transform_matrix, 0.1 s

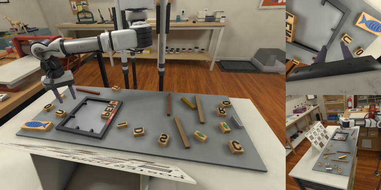R 739 -239 105, 0 1 -100, 61 -79 0, 45. Base. Camera 1160 203 469, -79 -16 -59, -17 98 -4
matrix: 0.792 0.611 0.001 0.739 0.611 -0.792 0.006 -0.239 0.005 -0.004 -1.000 0.105; gripper: 0.045
base: 0.000 0.000 0.000

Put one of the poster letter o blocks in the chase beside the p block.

matrix: 0.600 0.800 0.005 0.734 0.800 -0.600 -0.001 -0.303 0.002 0.004 -1.000 0.104
